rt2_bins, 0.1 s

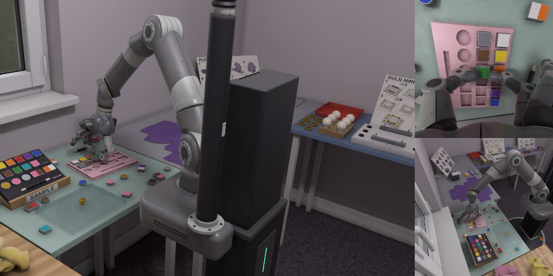R 642 -123 37, 10 16 -98, 99 -11 8, 19, tips 0 -24 158, 30 117 162, 0 19 160, -30 118 162. Base. Camera -504 877 756, 50 -78 -39, -83 -56 7

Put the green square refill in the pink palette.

0 128 128 127 128 128 128 227 128 128 128 128 128 128 128 128 128 128 128 128 128 128 128
